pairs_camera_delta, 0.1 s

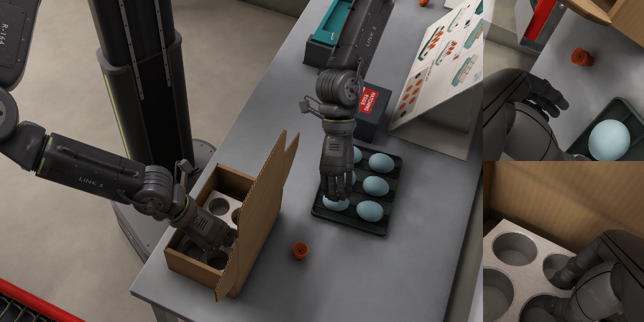R -45 150 1057, 13 38 92, 85 43 -30, 7, tips 13 27 104, 20 44 106, 5 49 106, -8 36 49, -18 34 44. L 194 45 1067, 29 63 72, 32 -77 55, 53, tips 13 -7 104, 18 -72 106, 3 -72 105, -10 -73 102, -23 -75 92. Base. Camera 989, 0 -58 -82

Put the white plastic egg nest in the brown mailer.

R: position x=+14 y=-2 z=+5 rotation rx=-0.1 ry=+0.0 rz=+0.1 grip=-7 thumb thumb_x=+0 thumb_y=+1 thumb_z=+0 index index_x=+0 index_y=+0 index_z=+0 ring ring_x=+0 ring_y=+0 ring_z=+0 little little_x=+0 little_y=+0 little_z=+0 | L: position x=+3 y=+14 z=+19 grip=-1 thumb thumb_x=+0 thumb_y=+0 thumb_z=+0 middle middle_x=+0 middle_y=+1 middle_z=+0 ring ring_x=+0 ring_y=+0 ring_z=+0 little little_x=+0 little_y=+0 little_z=+0 | base forward=+0 left=+0 turn_left=+0.0
